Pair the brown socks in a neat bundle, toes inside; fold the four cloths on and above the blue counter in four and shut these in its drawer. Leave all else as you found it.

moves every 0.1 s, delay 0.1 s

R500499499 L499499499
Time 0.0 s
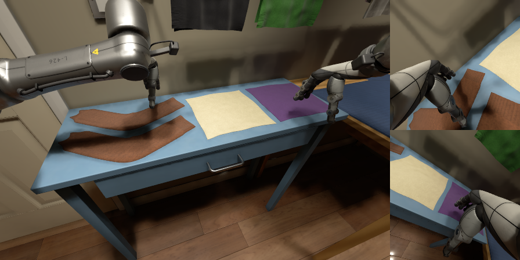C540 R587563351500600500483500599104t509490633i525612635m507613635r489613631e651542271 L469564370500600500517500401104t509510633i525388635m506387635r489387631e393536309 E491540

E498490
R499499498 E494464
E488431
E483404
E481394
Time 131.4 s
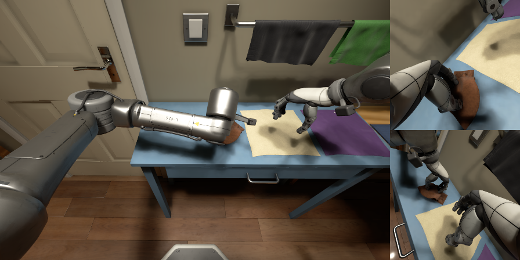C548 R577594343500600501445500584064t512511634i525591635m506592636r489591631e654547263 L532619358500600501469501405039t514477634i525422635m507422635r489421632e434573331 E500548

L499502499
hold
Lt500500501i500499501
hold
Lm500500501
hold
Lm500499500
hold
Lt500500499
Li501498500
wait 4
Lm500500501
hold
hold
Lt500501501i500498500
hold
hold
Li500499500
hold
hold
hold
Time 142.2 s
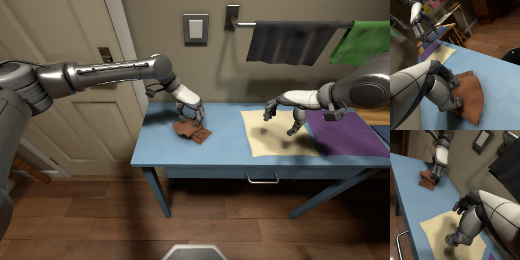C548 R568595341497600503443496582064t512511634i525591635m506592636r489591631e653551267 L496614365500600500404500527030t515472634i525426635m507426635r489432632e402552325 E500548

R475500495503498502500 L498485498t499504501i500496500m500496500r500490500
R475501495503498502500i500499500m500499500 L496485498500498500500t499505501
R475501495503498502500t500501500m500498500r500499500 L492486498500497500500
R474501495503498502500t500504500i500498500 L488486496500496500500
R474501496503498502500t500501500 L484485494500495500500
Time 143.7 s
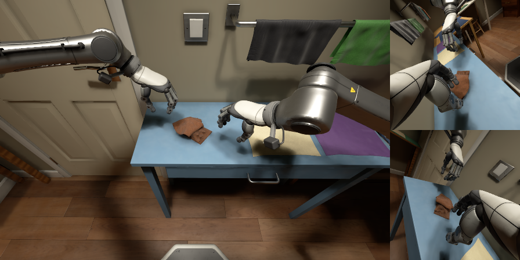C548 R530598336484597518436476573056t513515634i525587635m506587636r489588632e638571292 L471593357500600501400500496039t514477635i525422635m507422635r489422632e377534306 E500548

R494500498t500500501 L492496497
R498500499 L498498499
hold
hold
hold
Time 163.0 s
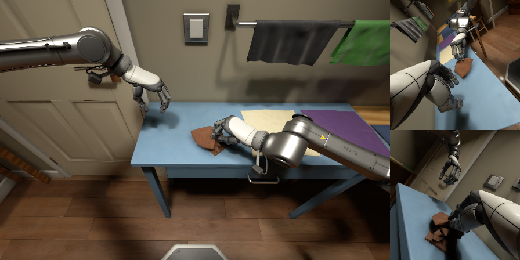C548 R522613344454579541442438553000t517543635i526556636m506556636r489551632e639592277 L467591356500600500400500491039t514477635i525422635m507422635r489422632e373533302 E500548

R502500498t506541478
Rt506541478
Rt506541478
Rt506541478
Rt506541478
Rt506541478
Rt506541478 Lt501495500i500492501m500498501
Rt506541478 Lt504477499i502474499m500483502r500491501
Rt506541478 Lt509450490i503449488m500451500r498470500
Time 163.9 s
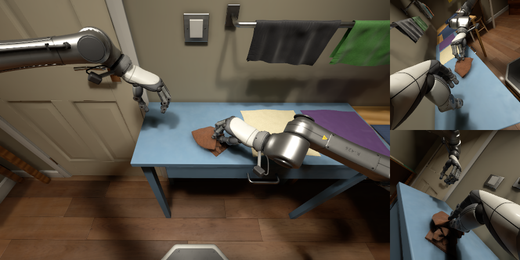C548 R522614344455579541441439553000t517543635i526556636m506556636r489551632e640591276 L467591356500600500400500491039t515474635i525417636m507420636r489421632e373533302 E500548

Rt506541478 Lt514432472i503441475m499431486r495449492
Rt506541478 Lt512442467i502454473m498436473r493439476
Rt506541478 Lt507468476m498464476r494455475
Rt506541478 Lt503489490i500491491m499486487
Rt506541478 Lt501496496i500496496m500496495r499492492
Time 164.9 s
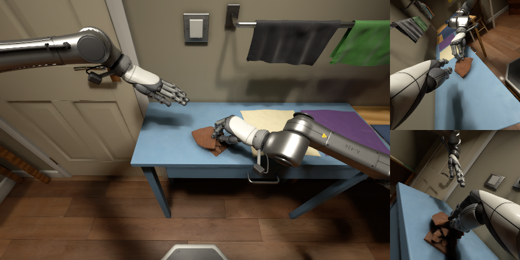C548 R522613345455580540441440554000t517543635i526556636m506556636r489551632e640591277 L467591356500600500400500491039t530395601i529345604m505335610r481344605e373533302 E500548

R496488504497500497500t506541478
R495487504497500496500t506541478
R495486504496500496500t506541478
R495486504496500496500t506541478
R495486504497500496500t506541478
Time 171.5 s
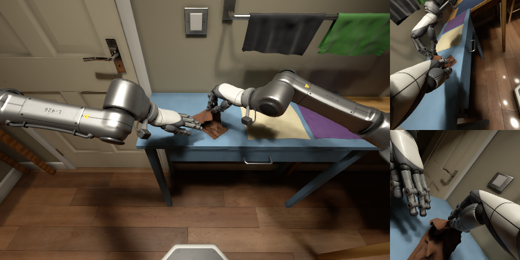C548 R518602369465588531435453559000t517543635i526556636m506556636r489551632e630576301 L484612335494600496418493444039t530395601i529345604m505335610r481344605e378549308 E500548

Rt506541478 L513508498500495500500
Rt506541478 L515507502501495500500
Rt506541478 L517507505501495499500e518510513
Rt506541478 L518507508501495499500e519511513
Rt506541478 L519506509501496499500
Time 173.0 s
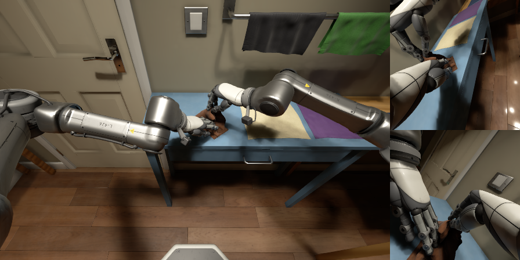C548 R518601369465588531435453559000t517543635i526556636m506556636r489551632e630576301 L502623343497600497428496431039t530395601i529345604m505335610r481344605e396565320 E500548

Rt506541478 L500506499
Rt506541478 L500504500
Rt506541478 L500502500
Rt506541478
Rt506541478
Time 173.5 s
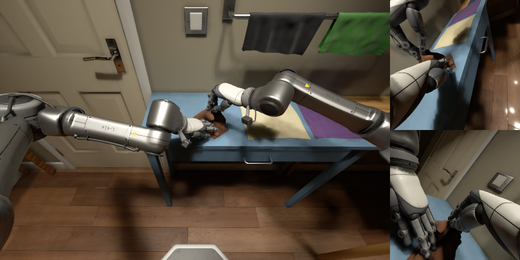C548 R518601369465588531435453559000t517543635i526556636m506556636r489551632e630576301 L502626343497600497428496431040t530395601i529345604m505335610r481344605e396568319 E500548

Rt506541478 Lm499500500
Rt506541478
Rt506541478
Rt506541478
Rt506541478
Rt506541478 Lm500500501
Rt506541478
Rt506541478
Rt506541478
Rt506541478 Lm500500499
Rt506541478
Rt506541478 Lm500501500
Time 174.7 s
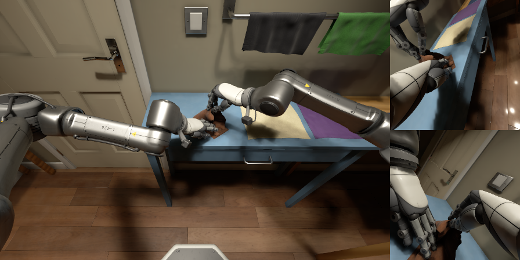C548 R518601369465588531435453559000t517543635i526556636m506556636r489551632e630576301 L502626343497600497428496431040t530395601i529345604m505334610r481344605e396568319 E500548

Rt506541478 Lm500501501
Rt506541478 Lm500501502
Rt506541478
R500499498t506541478e500493502 L499500499
R500499497t506541478e502489502
R500499497t506541478e502489502 Lm500501501
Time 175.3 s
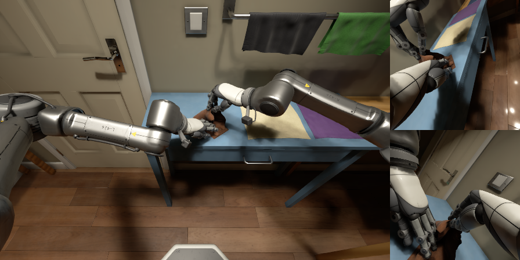C548 R518602369465588531435453560000t517543635i526556636m506556636r489551632e630575301 L502626343497600497428496431040t530395601i529345604m505334610r481344605e396568319 E500548

R501499497t506541478e502491501
R501499497t506541478e502491501 L499500500
R501500496501500500500t506541478e501492501 L498500501
R501500496t506541478e503492500 L496500502
R502500496t506541478e502492500 L495500503m499502502
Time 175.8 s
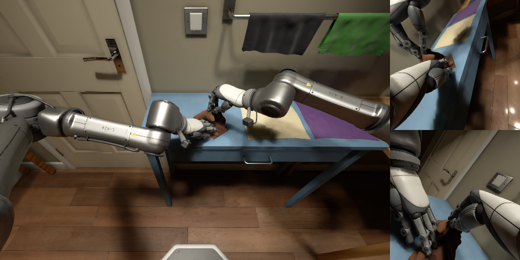C548 R519602368465588532435453559000t517543635i526556636m506556636r489551632e631570301 L502627343497600497428496431040t530395601i529345604m505334610r481344605e396568319 E500548

R502500497501499501500t506541478e502494499 L494500503
R503502497t506541478e503494498 L494500504
R503502497t506541478e503492499 L494500504
R503502496500500501500t506541478e503495498 L494499504
R503502496501500501500t506541478e504500496 L494500504
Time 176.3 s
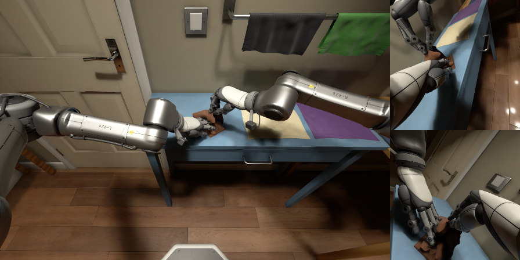C548 R520603367464587533435451558000t517543635i526556636m506556636r489551632e633566300 L499627346497600498428497431040t530395601i529345604m505334610r481344605e394567318 E500548

R503502496501500501500t506541478e503502496 L495500504
R503502496501500501500t506541478 L495500503m499501501
R503502496t506541478 L496499502
R504503496501500501500t506541478
R504503496t506541478 L499500500
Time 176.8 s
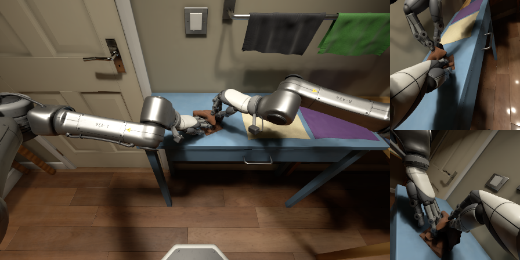C548 R522604365462586534436449557000t517543635i526556636m506556636r489551632e635566297 L497627348497600498428496431040t530395601i529345604m505334610r481344605e392566317 E500548

R504504495501500501500t506541478e503499496
R504505494501500502500t506541478e503498496 Lm498501501
R505506494502500502500t506541478e505499494
R506506494t506541478e505502493
R506507494501500501500t506541478e504504493
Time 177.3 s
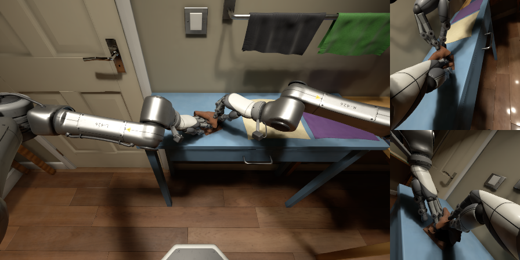C548 R525607363460584536437446556000t517543635i526556636m506556636r489551632e638567294 L497627348497600498428496431040t530395601i529345604m505334610r481344605e392566317 E500548

R505507494501500502500t506541478e503506493 Lm499501502
R505506495502500502500t506541478e503506493
R504506495t506541478e503505494
R503505496t506541478e502504496
R501502497t506541478e500502499
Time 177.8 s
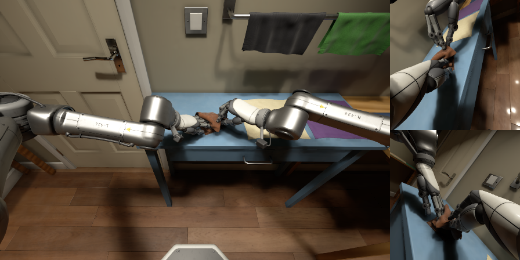C548 R528610361458582538439443555000t517543635i526556636m506556636r489551632e640569289 L497626348497600498428496431040t530395601i529345605m504334610r481344605e392566317 E500548

Rt506541478 Lm500502501
Rt506541478
Rt506541478
Rt506541478
Rt506541478
R499499499t506541478
R498499499501500501500t506541478
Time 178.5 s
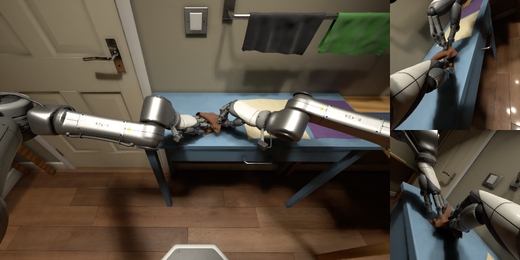C548 R528611361458582538439443555000t517543635i526556636m506556636r489551632e641570289 L497627348497600498428496431040t530395601i529345605m504334609r481344605e392566317 E500548

Rt506541478
Rt506541478 Lm500501502
Rt506541478
Rt506541478 Lm500502503
Rt506541478
Rt506541478 L499499499
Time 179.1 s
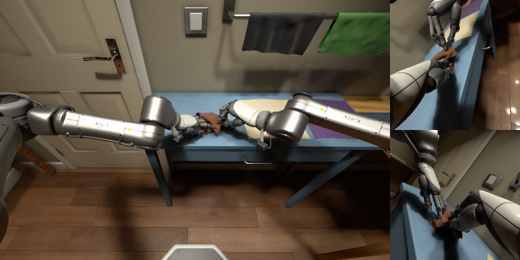C548 R528611361457582538439442554000t517543635i526556636m506556636r489551632e641571288 L497627348497600498428496431040t530395601i529345605m505334610r481344605e392566317 E500548

Rt506541478 L499498499
Rt506541478 L499497499
Rt506541478 L499497498
Rt506541478 L498496498m500501501
Rt506541478 L498495498
R498499499t506541478 L497495497
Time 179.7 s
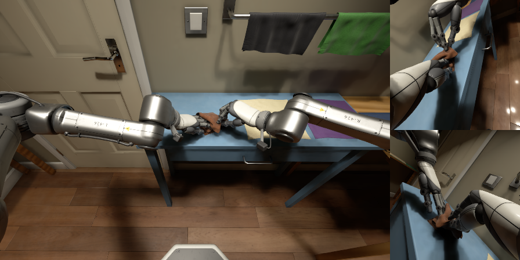C548 R528611361457582538439442554000t517543635i526556636m506556636r489551632e641571288 L496625348497600497428496431039t530395601i529345605m505335611r481344605e391565317 E500548

R498499499500501499500t506541478 L497496495m500499499
Rt506541478 L495496493
R498499498500502500500t506541478 L494496491m500499499
R497499497500502500500t506541478 L492497490
R497500497500503500500t506541478 L492497488
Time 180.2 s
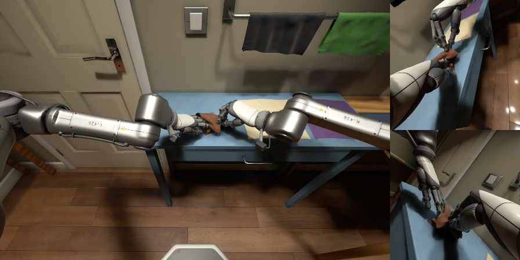C548 R527611361458582539440443556000t517543635i526556636m506556636r489551632e640573288 L494624345497600497428496431039t530395601i529345605m505335611r481344605e389564316 E500548

R498500499500503500500t506541478 L491496488
R498500498500503500500t506541478 L491496488e490495494
R498500498501503500500t506541478 L490496489e491494494
R498500497501504500500t506541478 L490496489500500500500e491494494
R498501498500504500500t506541478 L491495488500501500500e490497493
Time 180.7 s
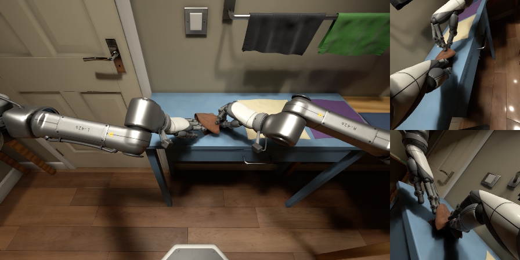C548 R527612360460582541443443558000t517543635i526556636m506556636r489551632e639580286 L490622340497600498428496431040t530395601i529345605m505334610r481344605e384563312 E500548

R497502497500504500500t506541478 L490494489e491495493
R497501498501505500500t506541478 L490494489500502500500
R497502497501505500500t506541478 L489493490500503500500
R497502497501505500500t506541478 L489492491500503500500
R497502497501505501500t506541478 L488492494500503500500
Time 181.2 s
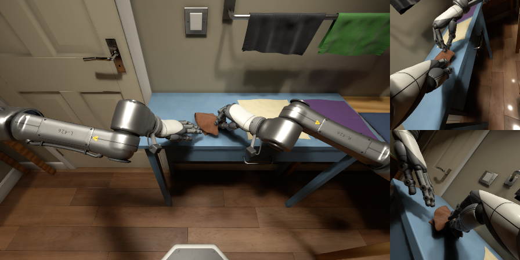C548 R526613360463581545448442563000t517543635i526556636m506556636r489551632e636589284 L485619334498600498426497433040t530395601i529345605m505334610r481344605e379560308 E500548

R497502498500505501500t506541478 L487492495500504500500
R497502498500504500500t506541478 L486491498500505500500
R498502498501504500500t506541478 L484490500499505500500
R499501498501504500500t506541478 L482488502500506500500e486474487
R499501498500503500500t506541478 L480487503500507500500
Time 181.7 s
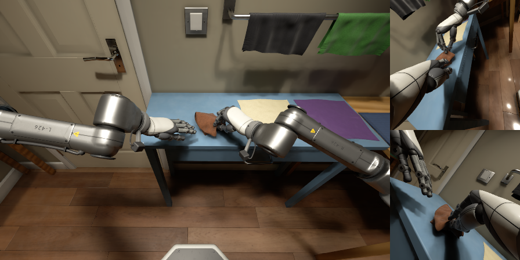C548 R525614359466581548454441566000t517543635i526556636m506556636r489551632e633597282 L478615333497600498421497439040t530395601i529345605m505334610r481344605e372552302 E500548

R498501498500503500500t506541478 L479487503500508500500
R498502498500503500500t506541478 L479487504500509501500
R498502498500503500500t506541478 L480486505500509501500
R499502499500503499500t506541478 L481486505499508500500
R499501498t506541478 L482487505499507500500
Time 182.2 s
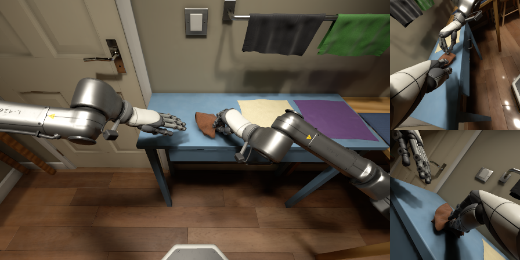C548 R524616359469581550457441569000t517543635i526556636m506556636r489551632e630603281 L467609335497600499412497452040t530395601i529345605m505334610r481344605e366539293 E500548

R499501498500502500500t506541478 L484489504500507500500
Rt506541478 L487491504500506500500
R499501499500501500500t506541478 L491493503500504500500
Rt506541478
Rt506541478
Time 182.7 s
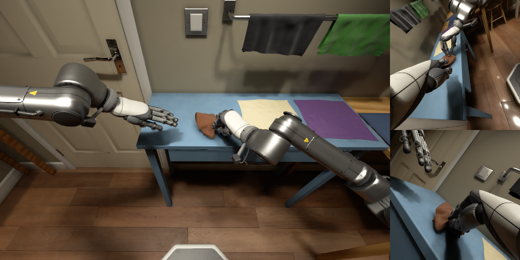C548 R524617358470581551459441570000t517543635i526556636m506556636r489551632e629605280 L459604338497600499407497462040t530395601i529345605m505334610r481344605e363531287 E500548

R501499499t506541478
Rt506541478
Rt506541478
Rt506541478
Rt506541478
R501499500t506541478 L501499499
Rt506541478
Rt506541478
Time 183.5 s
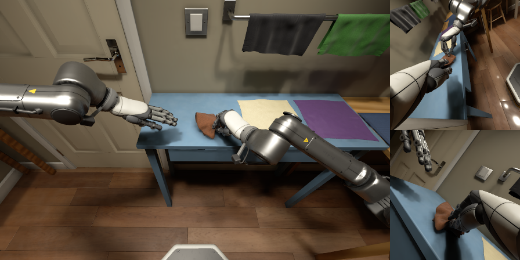C548 R524617359471581551459441570000t517543635i526556636m506556636r489551632e629605280 L459604338497600499407497462040t530395601i529345605m505334610r481344605e363531287 E500548

Rt506541478
Rt506541478
Rt506541478
Rt506541478
Rt506541478
Rt506541478
Rt506541478
Rt506541478
Rt506541478
Rt506541478
Rt506541478
Rt506541478
Rt506541478
Rt506541478
Rt506541478
Rt506541478
Rt506541478
Rt506541478
Rt506541478
Rt506541478
Rt506541478
Rt506541478
Rt506541478
Rt506541478
Rt506541478
Rt506541478
Rt506541478
Rt506541478
Rt505540479i493476489
Rt504530487i495483493m500492496r500503500
R499499500t501514495i497493497m501497498r500504500
Rt500499499i500505501m501504500r500508500
R499499500t501502499i502502500m501500500r500503500
R499498500t500500499i501504499m500503500r500504500
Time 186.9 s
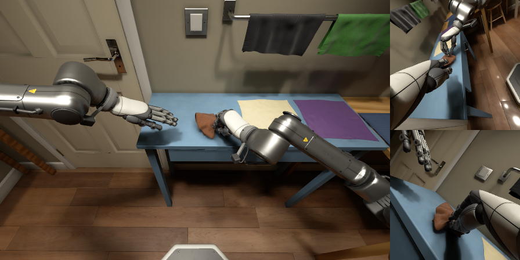C548 R524617359471581551459441570000t517541635i524557636m506558635r489557632e628605281 L459604338497600499407497462040t530395601i529345605m505334610r481344605e363531287 E500548

R499497500t501503499i501503498m500501500r500501500
Rt500500499i501508497m500505500r500504500
R500498499t500501499i501506499m500502500r500501500
R500498499t500497499i500506500m500505499r500504500
R501498498t499496500i499501501m500503500r500504500
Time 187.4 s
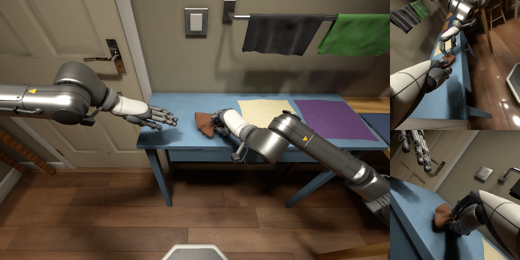C548 R523616359471581551459441570005t517541634i526565634m507561636r489561632e628605281 L459604338497600499407497462040t530395601i529345605m505334610r481344605e363530287 E500548

R502497497t499493500i499502501m500505500r500507500
R502497496499500500500r500504500
R503497495t499494500i500504500m500505500r500506500
R503497495499500499500t500498500i500502500m500502500r500502500
R504497494499500499500t499496500i500504500m500504500r500504500
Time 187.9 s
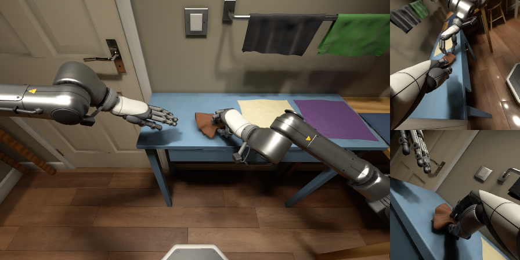C548 R524615358471582550459442571019t516533634i525568635m507568635r489569631e629604281 L459604338497600499407497462040t530395601i529345605m505334610r481344605e363530287 E500548

R505496493498500499500t500498500i500502500m500502500r500502500
R506495492497500499500t499495500i500505500m500505500r500505500
R507493491497501498500t500498500i500502500m500502500r500502500
R509492488496501497500t499495500i500504500m500505500r500504500
R512490486495501497500t500498500i500502500m500502500r500502500
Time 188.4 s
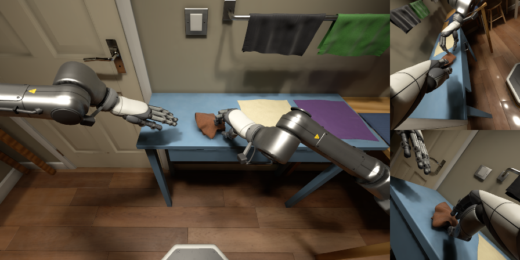C548 R527613354474585546458447574028t515529634i525573635m507573635r489574632e632600281 L459604338497600499407497462040t530395601i529345605m505334610r481344605e363530287 E500548

R514489486494501497500t499495500i500505500m500505500r500505500
R515488486494501497500t500498500i500502500m500502500r500502500
R515488487494501497500t499495500i500504500m500504500r500504500
R516488489494502496500t500498500i500502500m500502500r500502500
R519487491493502496500t499495500i500505500m500505500r500505500
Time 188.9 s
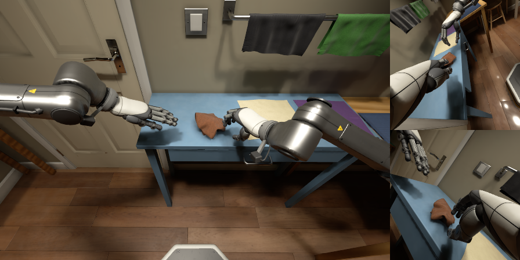C548 R535608347479590538457457579039t514523634i525578635m507579635r488579632e638590281 L459604338497600499407497462040t530395601i529345605m505334610r481344605e363531287 E500548

R522486492493501496500t500498500i500502500m500502500r500502500
R525485493493501496500t499495500i500504500m500504500r500504500
R527485493492501496500t500498500i500501500m500501500r500501500
R526485494492501497500t499497500i500503500m500503500r500503500
R525486495493501497500
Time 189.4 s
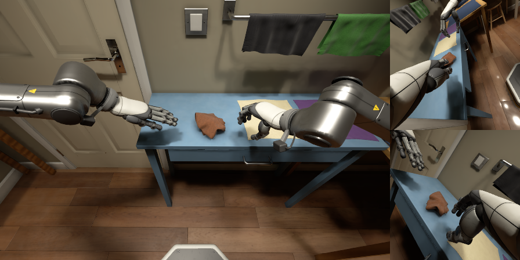C548 R548601343487596526457471585048t513518634i525583635m507583635r488583632e646574278 L459604338497600499407497462040t530395601i529345605m505334610r481344605e363531287 E500548

R521489496495501497500t500498500i500502500m500502500r500503500
R516491497496501498500
R509495498i500501500
hold
hold
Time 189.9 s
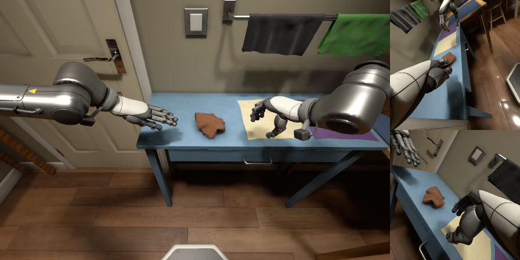C548 R557597341490598519457479588053t513517634i525585635m507585635r488586632e651562272 L459604338497600499407497462040t530395601i529345605m505334610r481344605e363531288 E500548

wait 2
E497500
E480502
E451504
E416507
E387509
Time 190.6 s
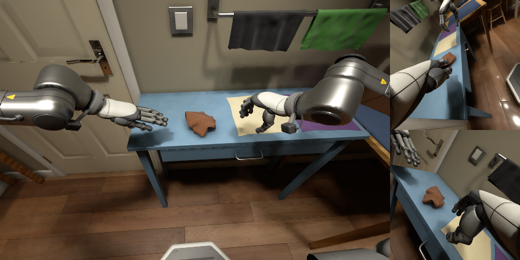C549 R544596347488598518448479582053t513516634i525585635m507585635r488586632e645562288 L448603332497600499412497452040t530395601i529345605m505334610r481344605e358530272 E494549

E372511
E373511
E391509
E423507
hold
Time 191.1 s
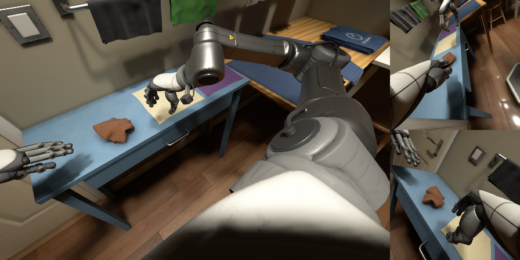C552 R468595350480598508409479536053t513516634i525585635m507585635r488586632e584561361 L398602282499600497456497410040t530395601i529345605m505334610r481344605e360529180 E458551

hold
hold
hold
hold
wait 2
E508499
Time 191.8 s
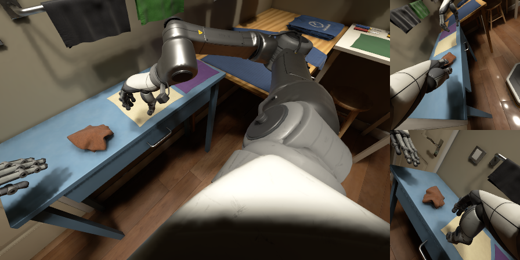C552 R456595346480598506406479527053t513516634i525585635m507585635r488586632e571561369 L394602271499600497466497406040t530395601i529345605m505334610r481344605e366529166 E452552

E532498
E565496
E597495
E614494
E613494
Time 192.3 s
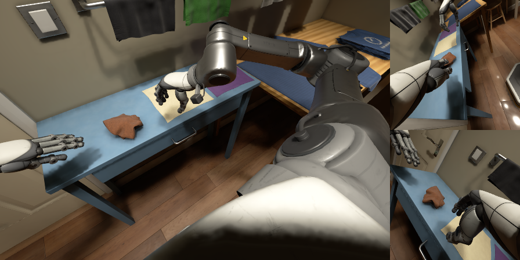C551 R489596354482598511417479552053t513516634i525585635m507585635r488586632e606561345 L409602299498600497442497419040t530395601i529345605m505334610r481344605e354529205 E468551

E591495
E557497
hold
hold
hold
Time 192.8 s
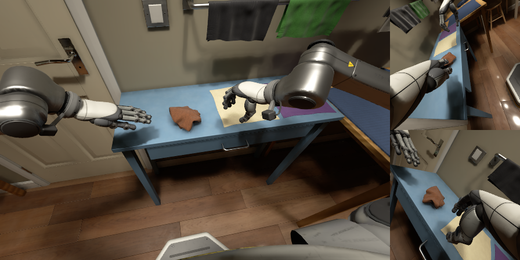C550 R536596349487598517442479579053t513516634i525585635m507585635r488586632e641562298 L441603329497600498416497447040t530395601i529345605m505334610r481344605e355530262 E490550

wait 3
Ri500501500
Rt502510501i501513500m500507501r500501500
Rt507541497i502534494m500528502r499514501
Rt512566484i503551482m499552494r497540495
Rt515574466i502546477m498566476r494558481
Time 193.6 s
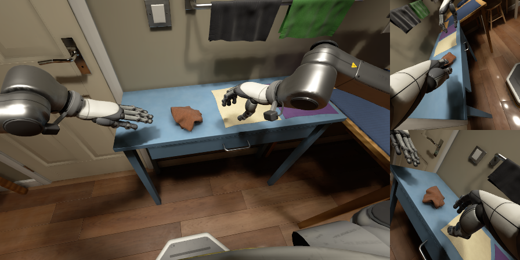C550 R537596349487598517443479579050t517542634i527611632m507605638r488596633e641562297 L442603329497600498415497447040t530395601i529345605m505334610r481344605e355530263 E490550

Rt511549470i501533477m498548475r494548477
Rr496524484
Rt501506495i500506494m500505495
Rt500500501i500491507m500495504r500499500
Rt499497503i498466516m500475515r501487508
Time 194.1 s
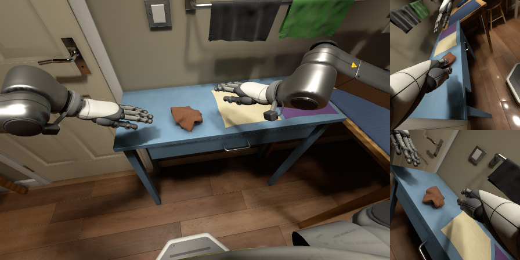C550 R537596349487598517443479579039t530603603i528653607m505663613r481652611e641562297 L442603329497600498415497447040t530395601i529345605m505334610r481344605e355530263 E490550

Ri497446510m500449515r503463513
Rt499497503i497451497m500441502r504446505
Rt499496504i499472493m500460494r503455496
Rm500483494r501473491
Ri500486496m500493496
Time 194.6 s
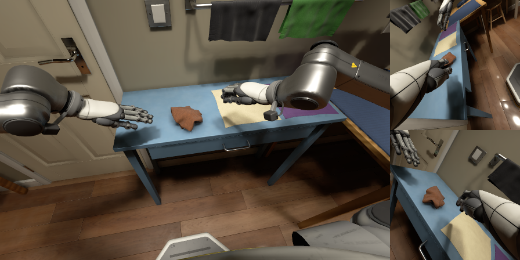C550 R537596349487598517443479579000t529599608i526603619m505596623r486592618e641562297 L442603329497600498415497447040t530395601i529345605m505334610r481344605e355530263 E490550

Rt500498500i499487497
Rt500498500
R499500498499501500500t500498499
R496501496498501503500
R493502494496502506500t500501498e499504501
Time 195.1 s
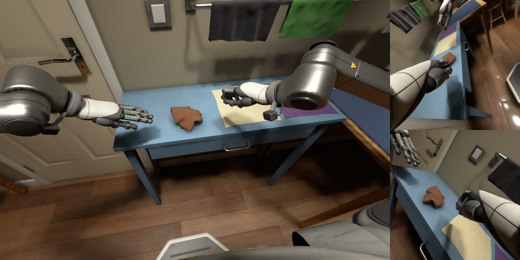C550 R537596349487598516443479580000t528594609i525602618m505591620r486585615e641562298 L442603329497600498415497447040t530395601i529345605m505334610r481344605e355530263 E490550

R490502492493503510500t500500499e499504500
R486503490491504513500i499489498e499504500
R483503488489506516500e498505500
R480503486486507519500e499508499
R478502484482508521500i500489498e500510499
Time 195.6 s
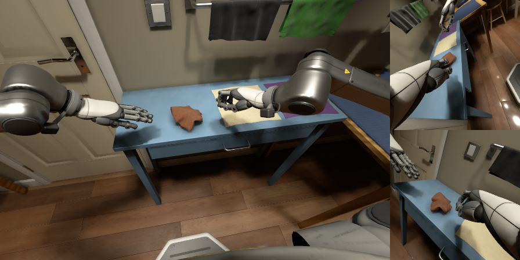C550 R529597344466594503454481587000t528593609i525602618m505591620r486585615e641563297 L442602329497600498415497447040t530395601i529345605m505334610r481344605e355529263 E490550

R477501483479510524500e498509499
R476499482476511526500e499509498
R476497482473512528500e500510497
R477494482469513529500e500511497
R479492484465514530500e499512497
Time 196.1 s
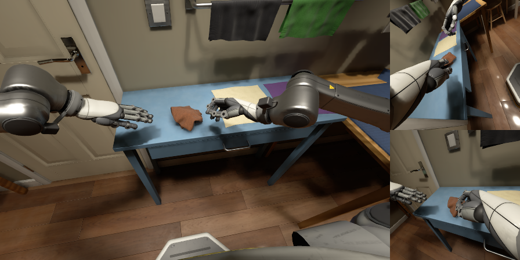C550 R515596334426564478476506597000t528593609i526601618m505591620r486585615e641568296 L442602329497600498415497447040t530395601i529345605m505334610r481344605e355529263 E490550

R481489486461515532500e499512496
R485488490458516533500e499513495
R489488493455516533500e499513495
R493488497453516533500e499513495
R497491501450516534500t500500499e499514494
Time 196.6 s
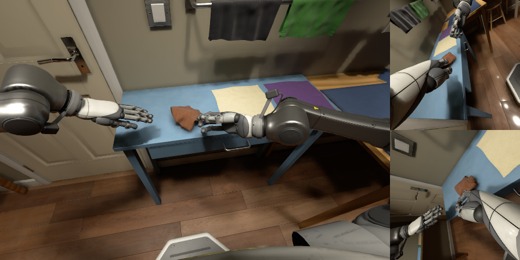C550 R505587329402493481481564574000t528592609i526601618m505591620r486585615e641574294 L442602329497600498415497447040t530395601i529345605m505334610r481344605e355529263 E490550

R502494505448515535500e499515493
R507499508447514535500e499513492
R511503510447514535500e499513493
R513508510446513536500e499513493
R516515512446513537500e498513493
